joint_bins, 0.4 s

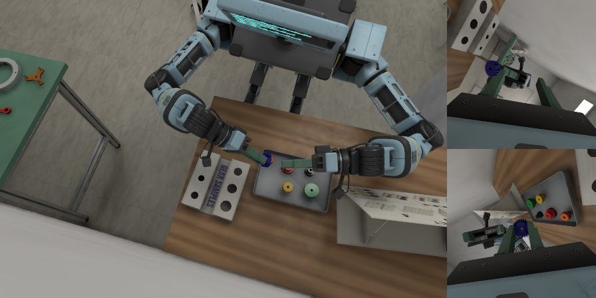R joints 124 22 -55 87 -74 68 77, 583 41 970, 4 85 -52, -20 -50 -84, 25. L joints 120 51 -54 102 -58 43 81, 596 115 1031, 32 -94 -14, 35 -2 94, 65. Torso joints 195. Base. Camera 887 71 1792, -34 -16 -93, -34 94 -3

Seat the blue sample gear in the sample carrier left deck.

122 137 135 141 125 99 181 1 127 127 129 127 129 127 127 144 128 128 128 128
